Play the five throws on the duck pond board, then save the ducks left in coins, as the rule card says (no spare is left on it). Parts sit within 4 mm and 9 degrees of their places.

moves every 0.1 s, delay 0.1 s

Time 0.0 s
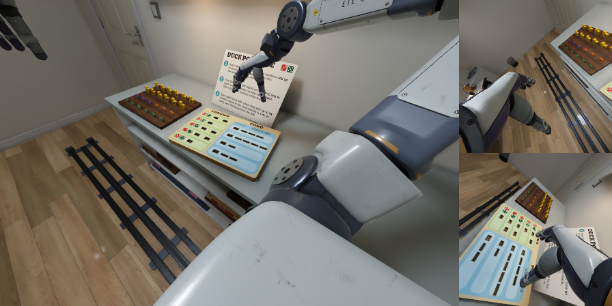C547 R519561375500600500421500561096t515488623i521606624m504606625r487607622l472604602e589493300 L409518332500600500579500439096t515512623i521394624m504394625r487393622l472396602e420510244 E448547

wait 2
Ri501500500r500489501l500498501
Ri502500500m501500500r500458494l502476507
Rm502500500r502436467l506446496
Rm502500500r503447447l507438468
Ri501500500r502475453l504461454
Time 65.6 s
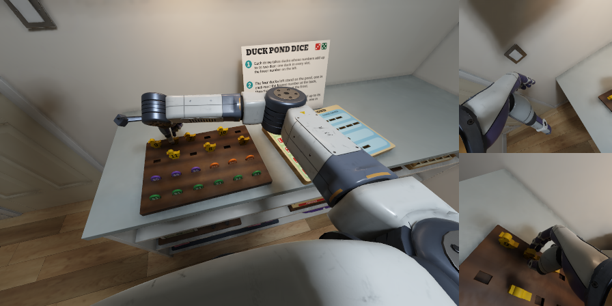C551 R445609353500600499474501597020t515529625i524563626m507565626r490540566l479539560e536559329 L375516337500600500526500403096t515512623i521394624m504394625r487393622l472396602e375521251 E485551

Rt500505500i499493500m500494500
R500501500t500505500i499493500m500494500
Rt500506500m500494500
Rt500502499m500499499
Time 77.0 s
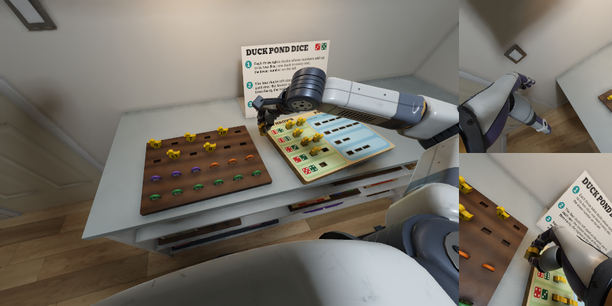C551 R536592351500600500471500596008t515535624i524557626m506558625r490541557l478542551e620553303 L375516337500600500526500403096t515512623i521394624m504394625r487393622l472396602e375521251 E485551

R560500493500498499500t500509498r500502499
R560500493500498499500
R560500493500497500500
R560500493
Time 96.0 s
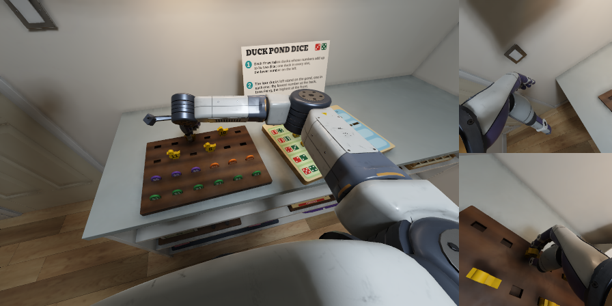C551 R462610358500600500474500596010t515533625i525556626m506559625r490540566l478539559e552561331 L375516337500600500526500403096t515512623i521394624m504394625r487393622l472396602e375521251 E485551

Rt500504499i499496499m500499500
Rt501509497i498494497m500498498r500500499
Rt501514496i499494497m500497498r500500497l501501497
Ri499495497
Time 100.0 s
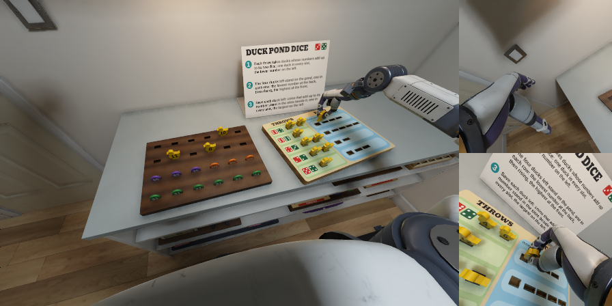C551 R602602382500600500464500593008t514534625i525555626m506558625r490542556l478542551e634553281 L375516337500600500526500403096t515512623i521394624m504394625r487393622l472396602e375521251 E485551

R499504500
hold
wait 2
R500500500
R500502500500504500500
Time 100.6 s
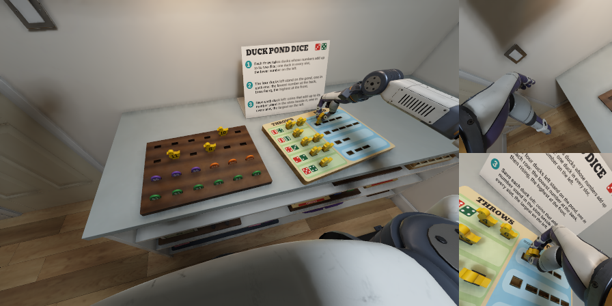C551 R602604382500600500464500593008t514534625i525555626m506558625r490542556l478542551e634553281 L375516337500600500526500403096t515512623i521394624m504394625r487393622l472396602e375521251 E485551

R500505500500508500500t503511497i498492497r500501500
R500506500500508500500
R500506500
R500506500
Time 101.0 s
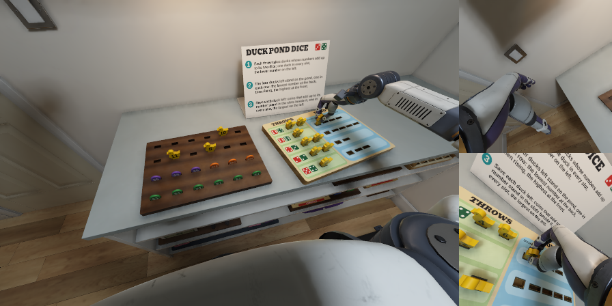C551 R602605382500600500472500596008t515534625i525555626m506558625r490543556l478542551e634553281 L375516337500600500526500403096t515512623i521394624m504394625r487393622l472396602e375521251 E485551

R500507500
R500507500
R500506500
R500505500
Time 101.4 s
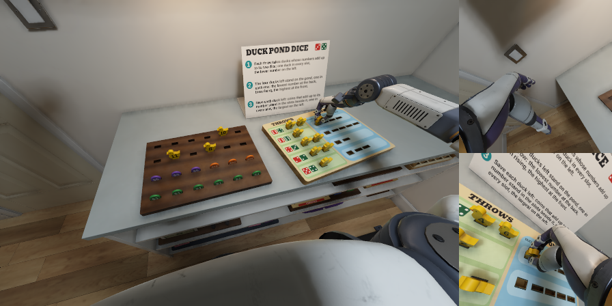C551 R602608382500600500472500596008t515534625i525555626m506558625r490543556l478542551e634553281 L375516337500600500526500403096t515512623i521394624m504394625r487393622l472396602e375521251 E485551

hold
hold
R500501500
hold
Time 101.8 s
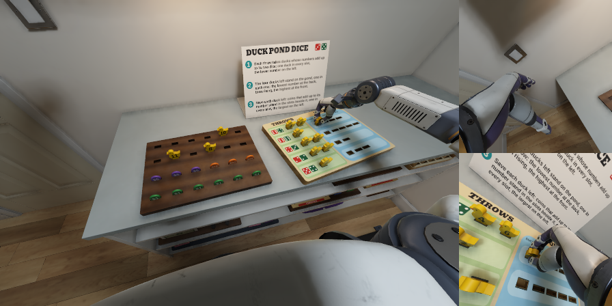C551 R602609382500600500472500596008t515534625i525555626m506557625r490543556l478542551e634554281 L375516337500600500526500403096t515512623i521394624m504394625r487393622l472396602e375521251 E485551

Rt501508498i498494498m500498499
Rt500502500i500498500m500499500
R500500500t500499500i500501500m500501500
Rt500497500i500503500m500504500
R500498500t500495499i500507499m500506500
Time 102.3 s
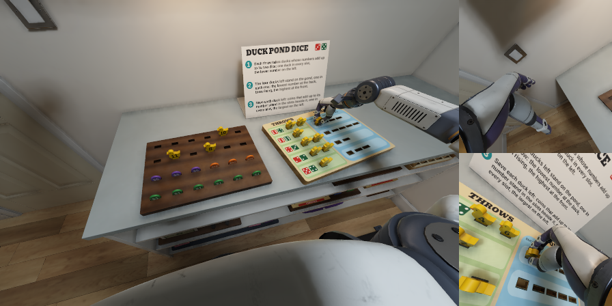C551 R602609382500600500472500596009t515533625i525556627m506558625r490543556l478542551e634554281 L375516337500600500526500403096t515512623i521394624m504394625r487393622l472396602e375521251 E485551

R500492500t501486499i501518499m500515500r500500503l500499501
R499484500t500490499i499515499m500511500r500498506l501498505
R495475499t500494500i499509500r500498504l501498504
R488471496i499502500r500498506l501499506
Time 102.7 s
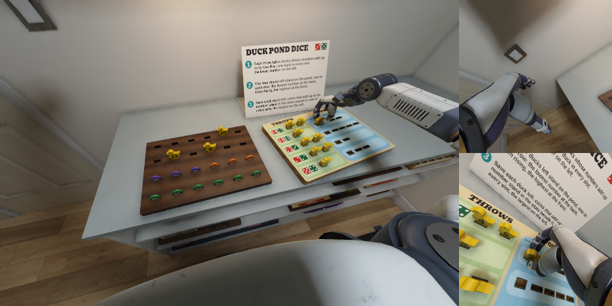C551 R602606382500600500472500596033t515522624i525570626m506570625r490543558l478541552e634553281 L375516337500600500526500403096t515512623i521394624m504394625r487393622l472396602e375521251 E485551

R471476491r500499505
R455484486l500500504
R446493483e497497507 Le500500499
R443497483
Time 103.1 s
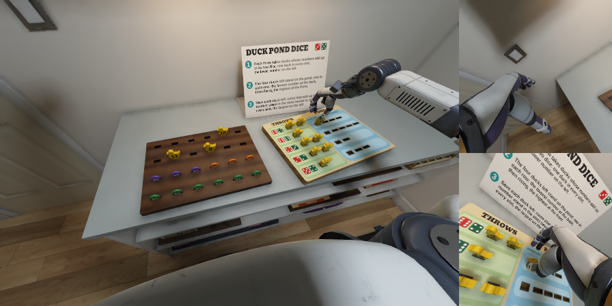C551 R591597379501600500472500596036t515521625i524572626m506572625r490541565l479540558e634552281 L375516337500600500526500403096t515512623i521394624m504394625r487393622l472396602e375521251 E485551

R444499483
R445501483499501501500
R445501483
R445501483
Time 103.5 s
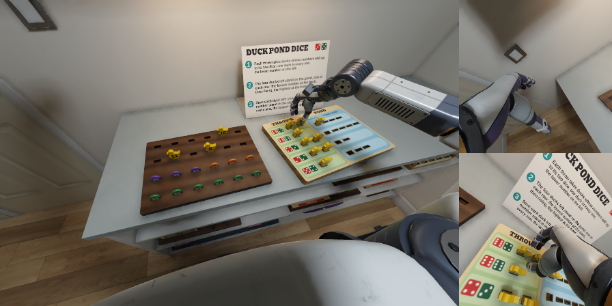C551 R568596371500600500472500596036t515521625i524572626m506572625r490541566l478539559e631552287 L375516337500600500526500403096t515512623i521394624m504394625r487393622l472396602e375521251 E485551

R444500482i500499500
R443499482e479501531
R444500483500500500500e475501533
R445500483e470499535
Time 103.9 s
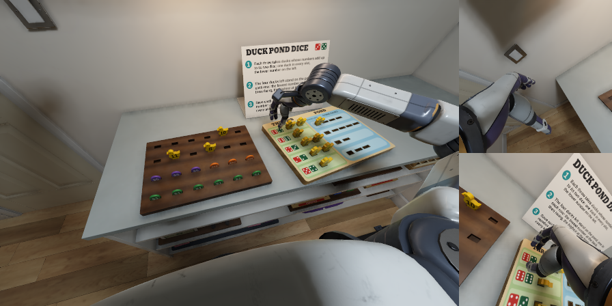C551 R546596364500600500473500596035t515521625i524572626m506572625r490541566l478540559e624554298 L375516337500600500526500403096t515512623i521394624m504394625r487393622l472396602e375521251 E485551

R444501483
R445500483
R445500483
R445500482
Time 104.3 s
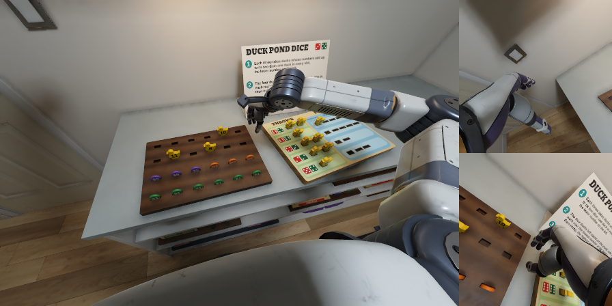C551 R523596357500600500473500596035t515521625i524571626m506572625r490541566l478540559e611554312 L375516337500600500526500403096t515512623i521394624m504394625r487393622l472396602e375521251 E485551

R445500482
R445500483e449500527
R448502484500501500500e449499523
R452503485e451500518
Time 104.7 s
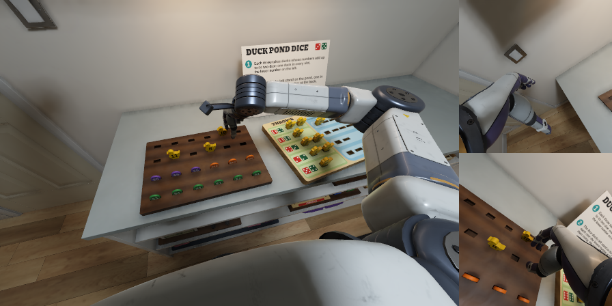C551 R501596350500600500473500596035t515521625i524571626m506572625r490541566l478540559e591555324 L375516337500600500526500403096t515512623i521394624m504394625r487393622l472396602e375521251 E485551

R463507488e461503512
R473508491e472504507
R485509495e486504504
R494505499
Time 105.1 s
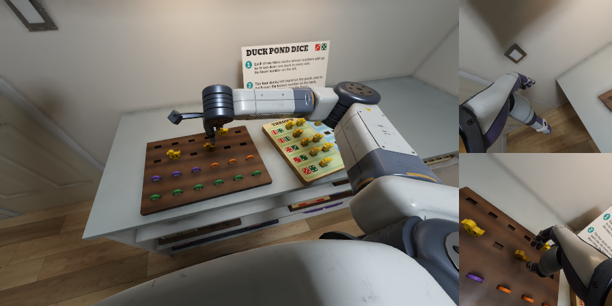C551 R485599344500600500474500597035t515521625i524571626m506572625r490541566l478540559e575556330 L375517337500600500526500403096t515512623i521394624m504394625r487393622l472396602e375521251 E485551

R499504500
hold
hold
R500502500t500502500i500498500
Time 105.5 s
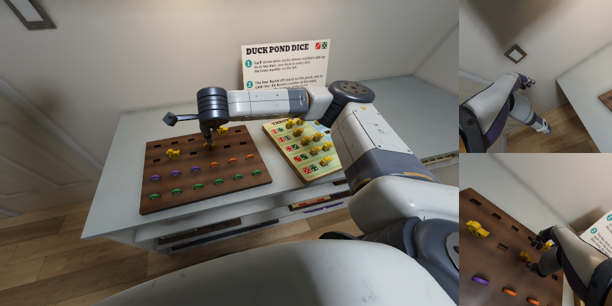C551 R483599344500600500474500597035t515521625i524571626m506572625r490541566l478540559e573556330 L375515337500600500526500403096t515512623i521394624m504394625r487393622l472396602e375520251 E485551

R500509500t500506500i500494500m500496501
R500518500i500494500
R500522500t500505500i500494500m500495500
R501522500t500505500i500494500m500494500
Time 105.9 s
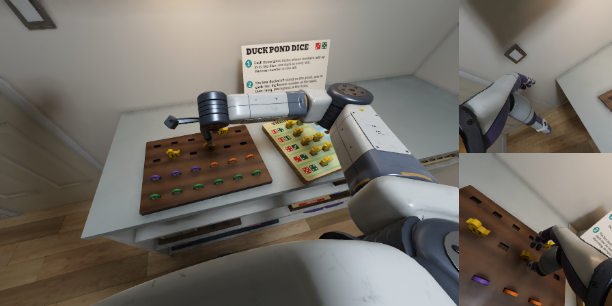C551 R483602344500600500474500597027t515526625i524567626m506569626r490541566l478540559e573558330 L375515337500600500526500403096t515512623i521394624m504394625r487393622l472396602e376520251 E485551

R501516500t500505500i500494500m500494500
R500510500t500505500i500494500m500495500
Rt500505500i500493500m500494500
Rt500505500i500494500m500494500
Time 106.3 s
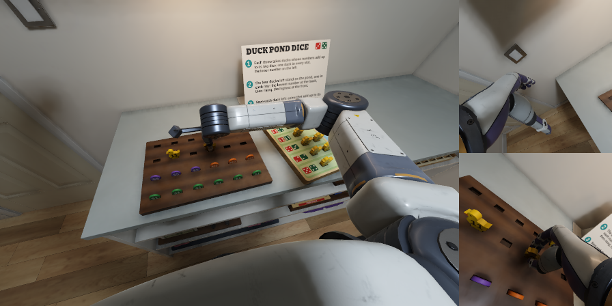C551 R483609344500600500474500597015t515531625i524560626m506563626r490541566l478540559e573562330 L375515337500600500526500403096t515512623i521394624m504394625r487393622l472396602e375520251 E485551

Rt500505500i500493500m500494500
Rt500500499i499498499m500494499
Rt500505498i499496498m500498498
Rt501511497i498495498m500497498r500500498l501500499
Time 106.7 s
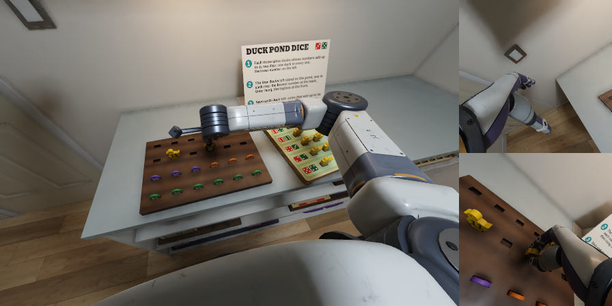C551 R483609344500600500474500597009t515532625i525556627m506557626r490541566l478540559e573562330 L375515337500600500526500403096t515512623i521394624m504394625r487393622l472396602e375520251 E485551

Rt501514496i499494498r500500497l501500497
Rt501512497
Rm500496498r500500497
Rr500500497l500500498
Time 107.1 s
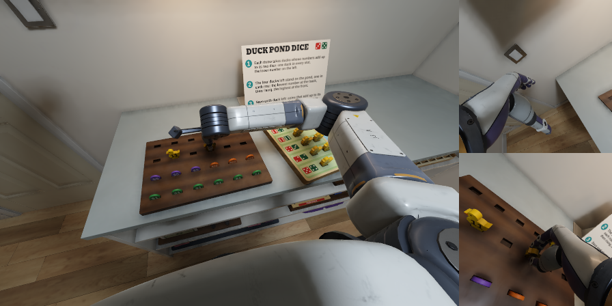C551 R483610344500600500474500597008t514534625i524556626m506558626r490541563l479540557e573562330 L375515337500600500526500403096t515512623i521394624m504394625r487393622l472396602e375520251 E485551

hold
R500499500t502510497r500500497l500501498
R500495500
R500489500r500501497l500501498
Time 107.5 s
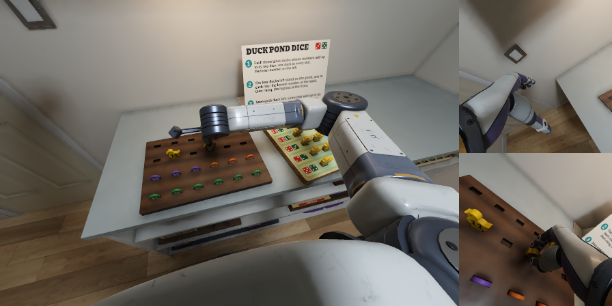C551 R483609344500600500474500597008t515534625i525556626m506558625r490540560l479540554e573562330 L375515337500600500526500403096t515512623i521394624m504394625r487393622l472396602e375520251 E485551

R500479500
R503470500e503482501
R516466503r499501498l500501498
R531466506500499500500
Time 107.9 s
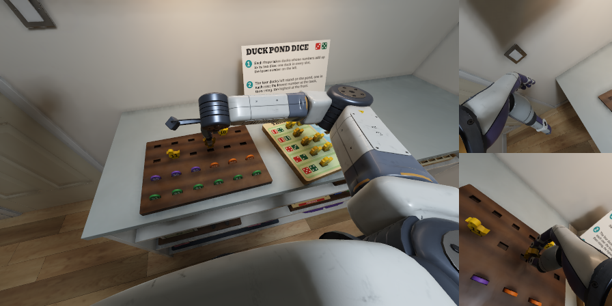C551 R484601344500600500474500596008t515534625i525555626m506558625r490541557l478541553e573558330 L375516337500600500526500403096t515512623i521394624m504394625r487393622l472396602e376521251 E485551

R545476508
R553487510500498500500
R558496511e558497473
R558500511e558497468
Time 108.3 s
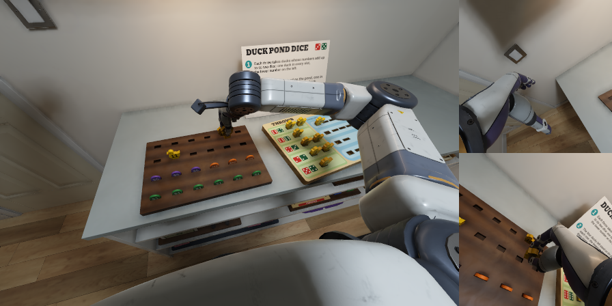C551 R503592348500600500472500596008t515534625i525555626m506558625r490542556l478542551e590554325 L375516337500600500526500403096t515512623i521394624m504394625r487393622l472396602e375521251 E485551

R557500511499499500500
R557500511499498500500
R559500511500498500500
R558500511
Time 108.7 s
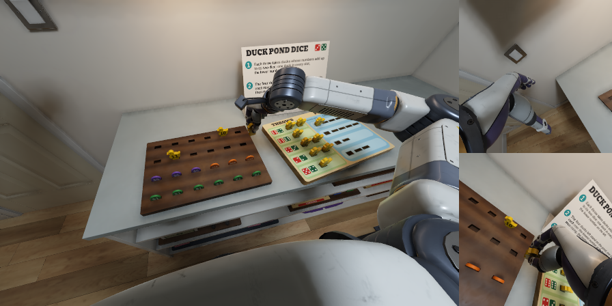C551 R526593353500600500470500595008t515534625i525555626m506558625r490542556l478542551e612554311 L375517337500600500526500403096t515512623i521394624m504394625r487393622l472396602e375521251 E485551

R558500511500499500500
R558500511500499500500
R558500510500498499500
R558500510
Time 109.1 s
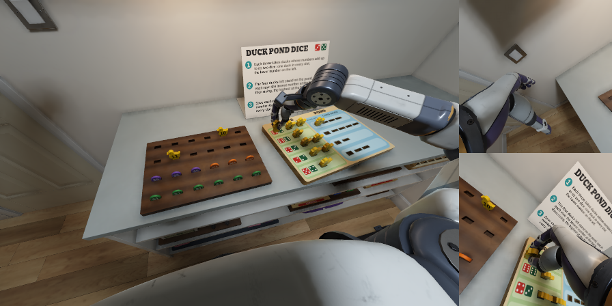C551 R550593357500600500468500595008t515534625i525555626m506558625r490542556l478542551e628553293 L375517337500600500526500403096t515512623i521394624m504394625r487393622l472396602e375521251 E485551

R557500511500499500500
R558500511500499500500
R558500511500499500500
R558500511500499500500
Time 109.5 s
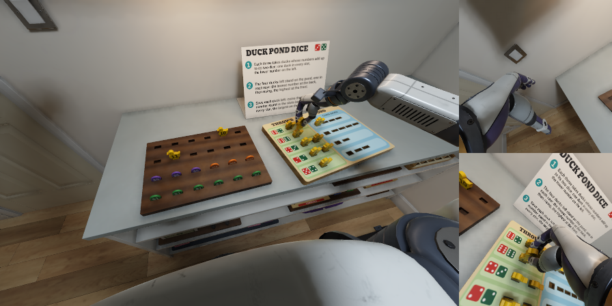C551 R573593361500600500466500594008t515534625i525555626m506558625r490542556l478542551e636551278 L375517337500600500526500403096t515512623i521394624m504394625r487393622l472396602e375521251 E485551

R559501511500498500500
R558502511e506500484
R553509510e504502489
R545517508500499500500e503502493
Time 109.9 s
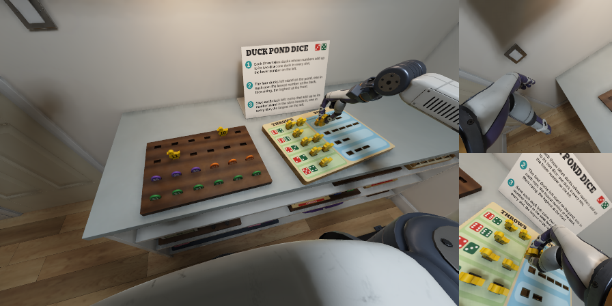C551 R597593366500600500464500593008t515534625i525555626m506558625r490542556l478542551e638549269 L375516337500600500526500403096t515512623i521394624m504394625r487393622l472396602e375521251 E485551

R529523505e502500497
R515524502e500500499
R504519501e500501500
R501511500
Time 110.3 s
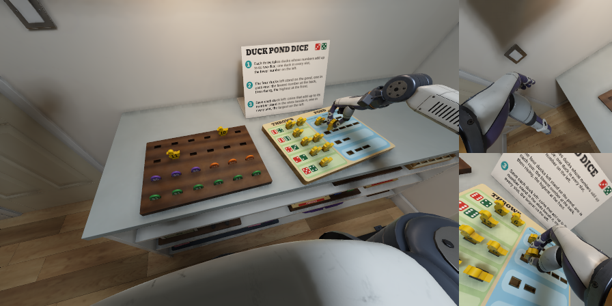C551 R607602368500600500463500593008t515534625i525555626m506558625r490542556l478542551e639550267 L375516337500600500526500403096t515512623i521394624m504394625r487393622l472396602e375521251 E485551

R500504500
hold
R500500500
hold
Rt503511497r500501500
R500501500500502500500
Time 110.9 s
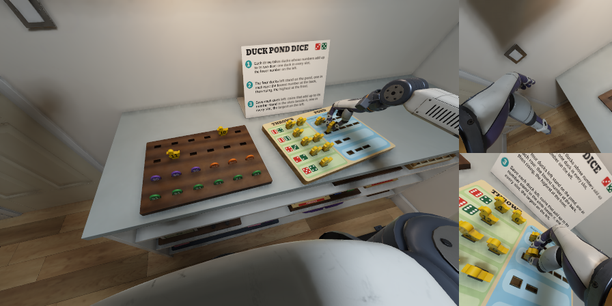C551 R608603368500600500464500593008t515534625i525555626m506558625r490542556l478542551e639550267 L375516337500600500526500403096t515512623i521394624m504394625r487393622l472396602e375521251 E485551

R500503501500506500500
R500505501500508500500
R499506500500506500500
R499506500
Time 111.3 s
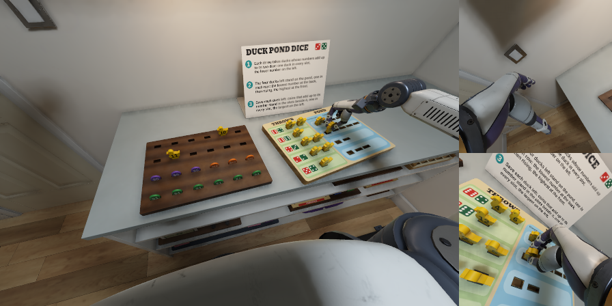C551 R608604368500600500470500595008t515534625i525556626m506557625r490543556l478542551e639550267 L375516337500600500526500403096t515512623i521394624m504394625r487393622l472396602e375521251 E485551

R500506500
R500506500
R500506500
R500506500
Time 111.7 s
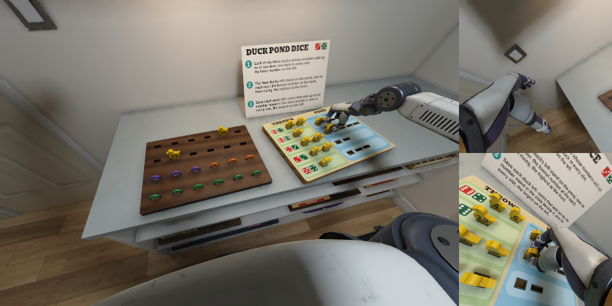C551 R607607368500600500472500596008t515534625i525556626m506557625r490543556l478542551e639550267 L375516337500600500526500403096t515512623i521394624m504394625r487393622l472396602e375521251 E485551

R500505500
hold
hold
Rt502510497
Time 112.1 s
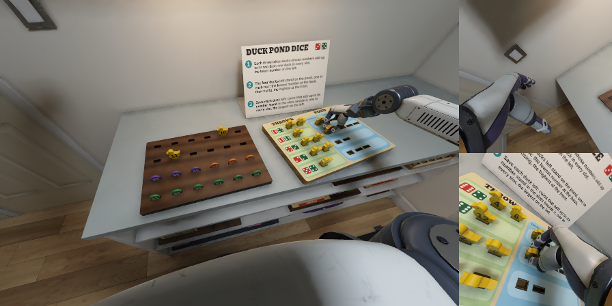C551 R607609368500600500472500596008t515534625i525556626m506557625r490543556l478542551e639550268 L375516337500600500526500403096t515512623i521394624m504394625r487393622l472396602e375521251 E485551

Rt501505499i499497499m500498500
R500500500t500499500i500501500m500501500
R500499500t500498500i500503500m500502500
R500498500t500496500i500504500m500505500
R500492500t500489499i501514499m500512499r500499502l500499502
R499485500t500488500i499514500m500512500r500499504l501498503
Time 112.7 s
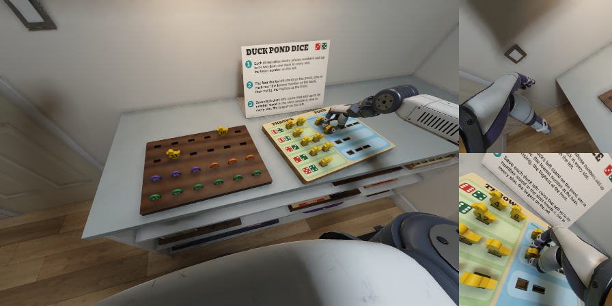C551 R607608368500600500472500596012t515531625i525558626m507560626r490543556l478542551e639550268 L375516337500600500526500403096t515512623i521394624m504394625r487393622l472396602e375521251 E485551

R496476500t500492500i499511499r500497505l501498506
R489471500r500499506
R471475500r500500504l500500503
R453484500t500501500r500501503l500500502
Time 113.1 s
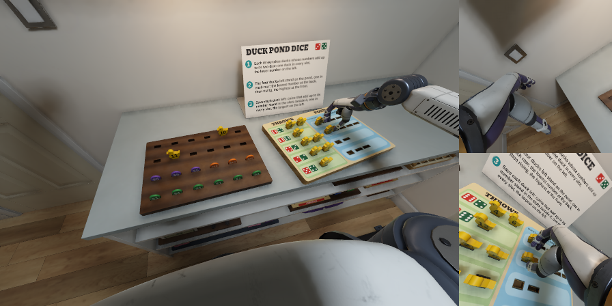C551 R605600368500600500472500596036t515521625i524572625m507571625r490540561l479540556e639549267 L375516337500600500526500403096t515512623i521394624m504394625r487393622l472396602e375521251 E485551

R444492500r500500502l500500502
R441497500r500500502
R441500500
R441500500r500500501e487503533
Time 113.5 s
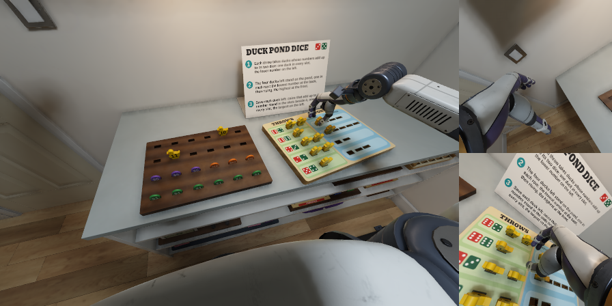C551 R585595368500600500472500596035t515522625i524572625m507572625r490541565l478540559e637551275 L375516337500600500526500403096t515512623i521394624m504394625r487393622l472396602e375521251 E485551

R442500499500501500500e485502535
R442500499e482503536
R441501499e478503539
R442500500
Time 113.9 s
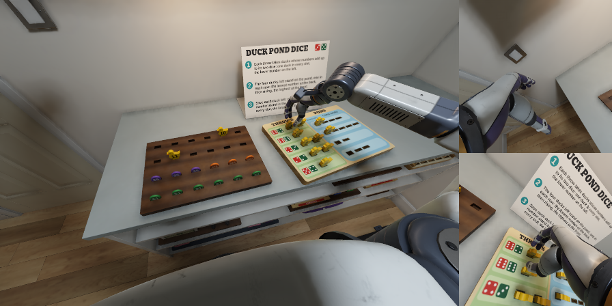C551 R561596368500600500473500596035t515522625i524572625m507572625r490541566l478540559e630553289 L375517337500600500526500403096t515512623i521394624m504394625r487393622l472396602e375521251 E485551

R442500500
R441500499
R441500499
R441500500
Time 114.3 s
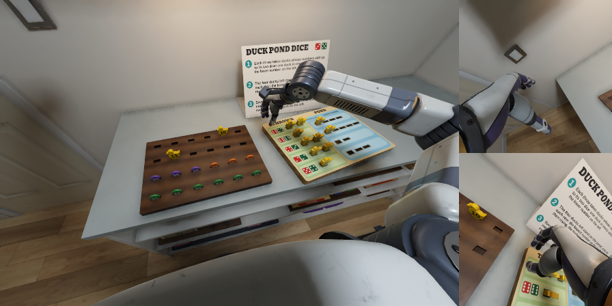C551 R537595367500600500473500596035t515522625i524572625m507572625r490541566l478540559e618553305 L375516337500600500526500403096t515512623i521394624m504394625r487393622l472396602e375521251 E485551

R442500500
R443501499e453500532
R445502499e453498528
R450503500
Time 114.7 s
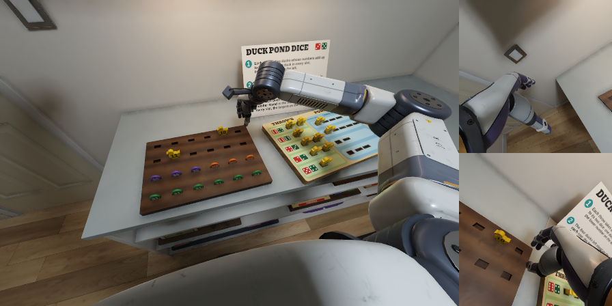C551 R514596367500600499473501596035t515522625i524572625m507572625r490541566l478540559e600555320 L375516337500600500526500403096t515512623i521394624m504394625r487393622l472396602e375521251 E485551

R459506500500501500500
R470509499
R484509499
R494506500
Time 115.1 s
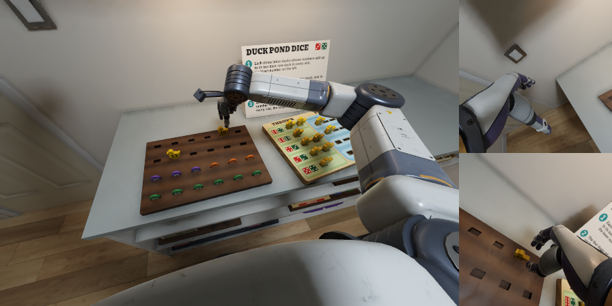C551 R497598367500600499474501596035t515522625i524572625m507572625r490541566l478540559e585556327 L375516337500600500526500403096t515512623i521394624m504394625r487393622l472396602e375521251 E485551

R499503500
hold
hold
hold
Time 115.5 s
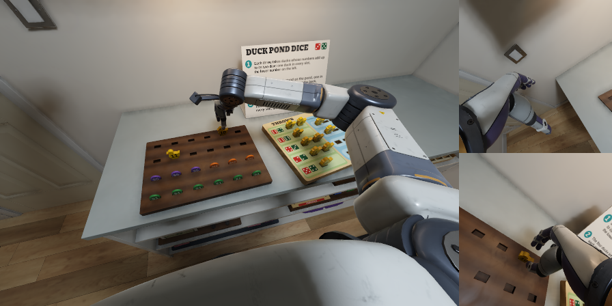C551 R495600366500600499474501596035t515522625i524572625m507572625r490541566l478540559e583557327 L375516337500600500526500403096t515512623i521394624m504394625r487393622l472396602e375521251 E485551

R500509500t500506500i500496500m500495500
R500518500
R500524500t500506500i500496500m500494500
R500521501t500505500i500496500m500494500
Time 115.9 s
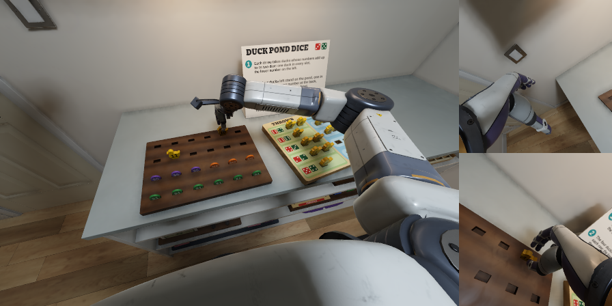C551 R495604366500600499474501596026t515527625i524569625m507567625r490541566l478540559e583558327 L375516337500600500526500403096t515512623i521394624m504394625r487393622l472396602e375521251 E485551

R500516500t500505500i500496500m500494500
R500510500t500505500i500496500m500494500
Rt500505500i500496500m500494500
Rt500505500i500496500m500494500
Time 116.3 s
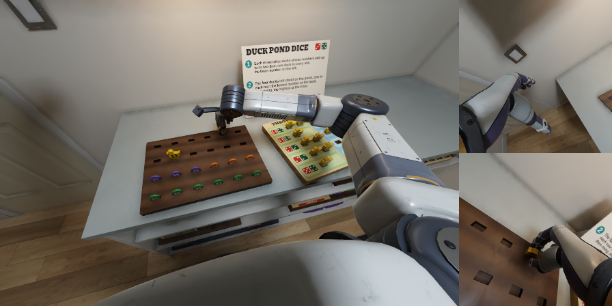C551 R495610366500600499474501597015t515532625i524564625m507560626r490541566l478540559e583562327 L375516337500600500526500403096t515512623i521394624m504394625r487393622l472396602e375521251 E485551

Rt500505500i500495500m500494500
Rt500501499i500495500m500499499
Ri500495500
Ri500495500
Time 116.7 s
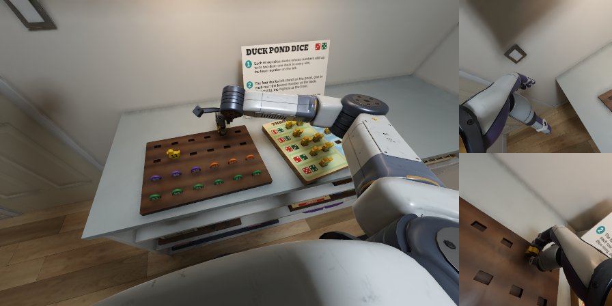C551 R495610366500600499474501596010t515533625i524559625m507558626r490541566l478540559e583562327 L375516337500600500526500403096t515512623i521394624m504394625r487393622l472396602e375521251 E485551

Rt500507499i500500499m499496499
Rt501511498i499499499m499494499r500500498l501500498
Rt501513497i499499499m499493498r500500497
Rt501511497i499496499l501500497
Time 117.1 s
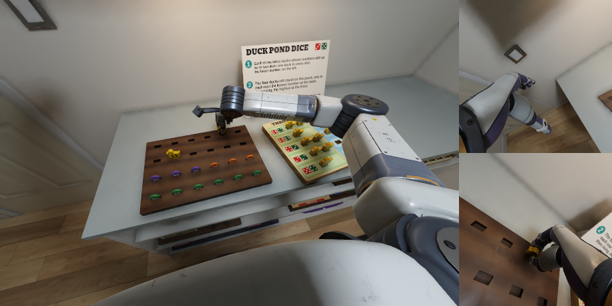C551 R495610366500600499474501596008t516535625i524559625m506557626r490541565l479540558e583562327 L375516337500600500526500403096t515512623i521394624m504394625r487393622l472396602e375521251 E485551

Rt500510497r500500497
Rr500500497l500500498
R500496500l500500498e502495500
R500490500r500500497l500500498e500492501
R500480500e502487501
